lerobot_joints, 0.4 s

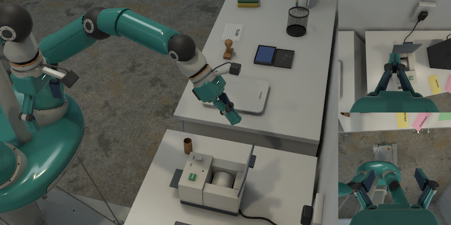R joints -24 10 65 -20 113 18, 387 -207 440, 0 0 -100, 0 -100 0, 96. L joints -18 51 49 -23 45 17, 751 53 258, 64 -18 -75, -13 -98 13, 0. Torso joints 516. Camera 911 -759 1094, -28 66 -70, 95 32 -8
{"right_j1.pos": -24.4, "right_j2.pos": 9.9, "right_j3.pos": 64.6, "right_j4.pos": -19.8, "right_j5.pos": 112.8, "right_j6.pos": 17.8, "right_grip.pos": 100, "left_j1.pos": -17.6, "left_j2.pos": 50.7, "left_j3.pos": 49.3, "left_j4.pos": -22.9, "left_j5.pos": 45.2, "left_j6.pos": 16.7, "left_grip.pos": 0, "t1.pos": 516.1}

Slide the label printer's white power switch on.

{"right_j1.pos": -24.5, "right_j2.pos": 9.9, "right_j3.pos": 64.6, "right_j4.pos": -19.8, "right_j5.pos": 112.9, "right_j6.pos": 17.9, "right_grip.pos": 100, "left_j1.pos": -15.8, "left_j2.pos": 60.8, "left_j3.pos": 42.5, "left_j4.pos": -23.6, "left_j5.pos": 30.5, "left_j6.pos": 15.5, "left_grip.pos": 0, "t1.pos": 516.1}
